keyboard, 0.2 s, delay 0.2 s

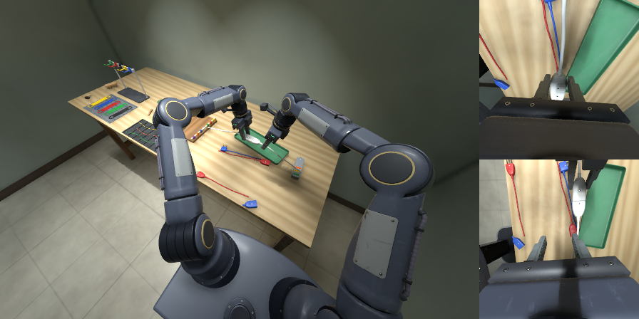R 118 507 491, -27 95 16, 47 -1 88, 51. L 32 578 608, 21 97 -11, 53 -2 85, 34. Camera 738, 0 79 61, 100 0 0

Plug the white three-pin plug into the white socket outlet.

L> d27 f22 w23 i1 e4 l1 x32
